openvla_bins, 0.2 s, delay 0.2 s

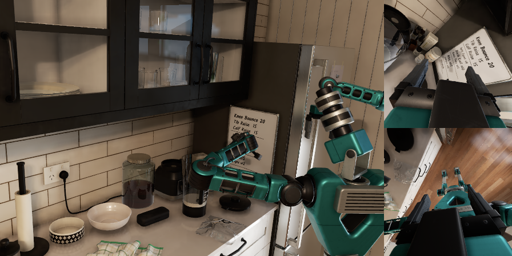R 522 31 1393, -6 97 25, 99 4 10, 94. L 195 69 1565, -16 4 99, 77 -62 15, 94. Camera 781, 6 -97 -25

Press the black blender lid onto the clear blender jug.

128 128 128 128 128 128 255 132 157 133 93 121 139 255
